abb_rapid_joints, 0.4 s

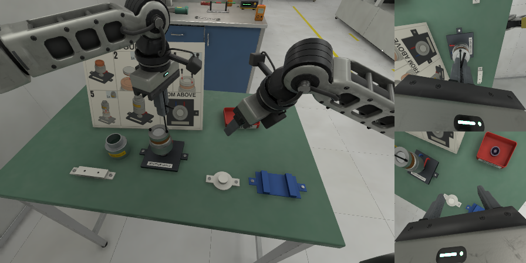R joints 49 56 -46 131 -118 91 39, 412 -194 181, 40 15 -91, 37 -93 1, 78. L joints 91 9 -87 75 -90 94 -63, 485 -4 200, 1 1 -100, -78 63 0, 3. Torso joints 478. Base. Head -12 47. Camera 118 -16 500, 67 -14 -73, -21 -98 0
T_ROB_R: MoveAbsJ [49.0,56.1,-45.6,130.8,-118.3,91.3,39.1], vmax, fine, tool0;
T_ROB_R: g_MoveTo 77.6;
T_ROB_L: MoveAbsJ [91.4,8.7,-86.6,74.5,-90.4,94.2,-63.3], vmax, fine, tool0;
T_ROB_L: g_MoveTo 3.4;
Set_torso [477.5];
Set_base [0.0,0.0,0.0];
Set_head [-11.9,47.0];

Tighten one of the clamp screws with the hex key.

T_ROB_L: MoveAbsJ [91.3,8.7,-86.6,74.4,-90.2,94.6,-8.3], vmax, fine, tool0;
T_ROB_L: g_MoveTo 0.0;
Set_base [-0.1,0.0,0.0];
